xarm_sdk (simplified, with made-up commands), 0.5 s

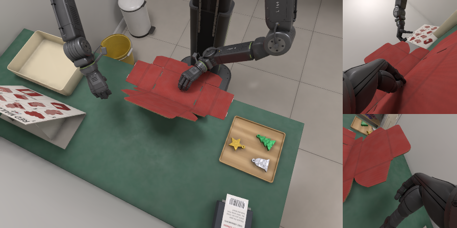R 572 -204 159, 1 0 -100, 66 75 1, 49, tips 18 -26 96, 17 34 98, 4 36 96, -9 35 93, -17 32 78. L 367 20 11, 63 -29 -72, -65 30 -69, 0, tips 11 -41 102, 18 -41 105, 3 -44 106, -11 -39 102, -24 -40 92. Base. Camera 778 244 869, -29 -22 -93, -40 91 -9
right.set_servo_cartesian([572.4, -204.4, 158.7, 179.6, 0.1, 138.6])
right.set_gripper_position(517)
right.move_thumb(18.3, -26.3, 95.8)
right.move_index(16.7, 34.5, 97.5)
right.move_middle(3.8, 36.2, 96.0)
right.move_ring(-8.8, 35.1, 92.9)
right.move_little(-16.6, 32.2, 78.3)
left.set_servo_cartesian([367.3, 20.4, 10.6, -136.1, 0.1, -114.8])
left.set_gripper_position(0)
left.move_thumb(10.5, -41.2, 101.9)
left.move_index(18.0, -41.0, 105.0)
left.move_middle(3.2, -44.2, 106.4)
left.move_ring(-10.7, -38.8, 101.9)
left.move_little(-23.6, -39.7, 92.0)
base.move(0.0, 0.0, 0.0)

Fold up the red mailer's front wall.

right.set_servo_cartesian([540.8, -206.4, 157.3, 179.7, -0.1, 141.9])
right.set_gripper_position(550)
right.move_thumb(12.7, 3.9, 104.9)
right.move_index(17.7, 70.5, 105.5)
right.move_middle(2.8, 67.2, 105.0)
right.move_ring(-10.3, 68.3, 102.0)
right.move_little(-22.6, 66.4, 93.0)
left.set_servo_cartesian([366.3, 21.6, 25.0, -136.2, 0.1, -114.8])
left.move_thumb(13.0, -33.2, 103.9)
left.move_index(18.0, -45.0, 105.5)
left.move_middle(3.2, -47.7, 105.4)
left.move_ring(-11.2, -47.3, 103.3)
left.move_little(-25.6, -47.7, 93.5)
base.move(0.0, -0.1, 0.0)
